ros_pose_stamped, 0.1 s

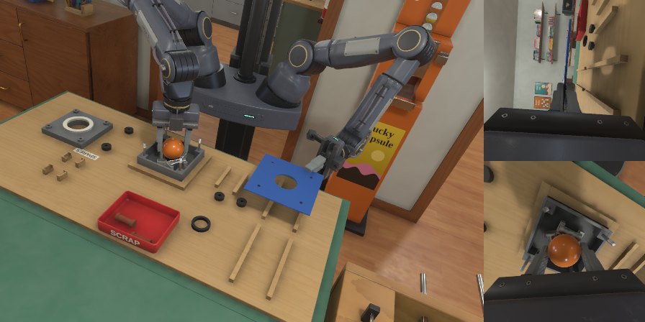R 521 -101 67, 0 0 -100, -34 94 0, 56. L 513 256 97, 85 -52 0, 0 0 -100, 4. Base. Camera 1283 116 634, -81 -3 -59, -17 97 18
right_pose: {position: {x: 0.5210, y: -0.1009, z: 0.0673}, orientation: {x: -0.172, y: 0.985, z: -0.001, w: 0.002}}
right_gripper: {position: 0.0556}
left_pose: {position: {x: 0.5128, y: 0.2564, z: 0.0967}, orientation: {x: -0.346, y: 0.617, z: -0.617, w: 0.346}}
left_gripper: {position: 0.0035}
base: {forward: 0.0000, left: 0.0000, turn_left: 0.000}

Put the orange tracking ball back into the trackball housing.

right_pose: {position: {x: 0.5212, y: -0.1015, z: 0.0647}, orientation: {x: -0.172, y: 0.985, z: -0.001, w: 0.003}}
right_gripper: {position: 0.0746}
left_pose: {position: {x: 0.5125, y: 0.2562, z: 0.0972}, orientation: {x: -0.345, y: 0.616, z: -0.617, w: 0.347}}
left_gripper: {position: 0.0000}
